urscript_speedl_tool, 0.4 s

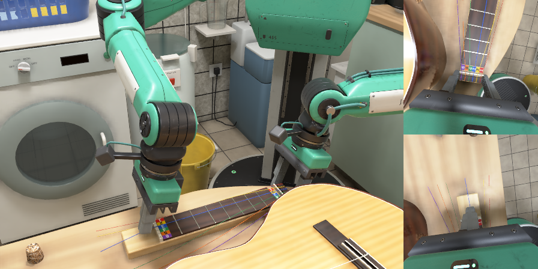R -100 527 514, -24 97 -10, -40 0 92, 0. L 175 542 627, -24 96 -10, -39 0 92, 56. Camera 566, 0 54 84, 100 0 0

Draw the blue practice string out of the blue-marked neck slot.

speedl(in_tool([0.008, -0.024, -0.043, 0.02, 0.00, -0.09]), a=5) # right
rq_move(255) # right
speedl(in_tool([0.000, 0.000, 0.000, 0.00, 0.00, 0.00]), a=5) # left
rq_move(149) # left
